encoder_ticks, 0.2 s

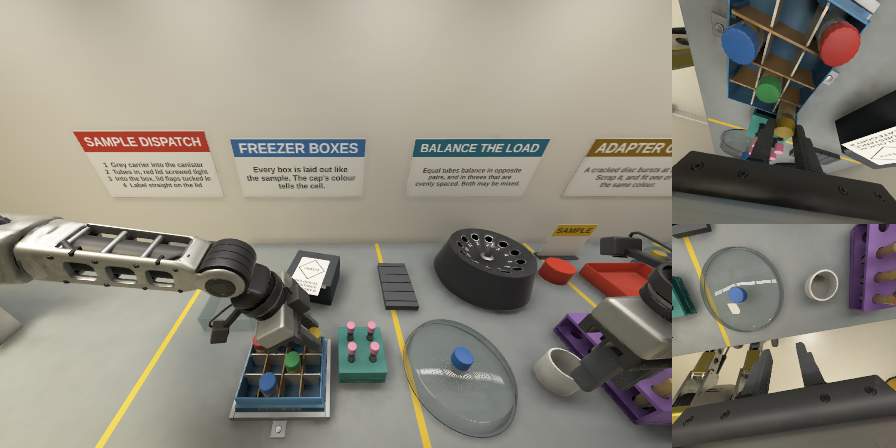R joints 129 81 -119 136 -79 92 45, 290 -290 182, 0 0 -100, 17 -98 0, 34. L joints 93 52 -109 129 77 -48 7, 355 83 87, 14 -46 -88, 95 30 0, 26. Torso joints 407. Base. Camera 128 11 481, 83 10 -55, 12 -99 0
3514,2966,697,3601,1152,3099,2555,34,3101,2643,810,3518,2923,1506,2129,26,407,0,0,2048

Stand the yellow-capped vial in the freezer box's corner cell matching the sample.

3514,2966,697,3601,1151,3099,2555,34,3080,2639,802,3511,2895,1517,2136,21,407,0,0,2048
